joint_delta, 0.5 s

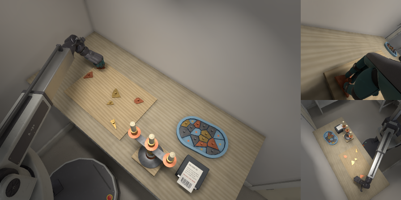R joints -43 82 290 -37 -86 98, 693 444 33, 1 0 -100, 63 -78 0, 7, tips 16 38 122, 24 62 123, 6 57 123, -8 30 75, -18 31 67. Torso joints 695. Base. Camera 417 -378 971, 33 36 -87, 75 -66 1

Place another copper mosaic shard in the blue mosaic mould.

R500509499500493494493t500503499i500498500m500496499r500499497l501500499 B500500500
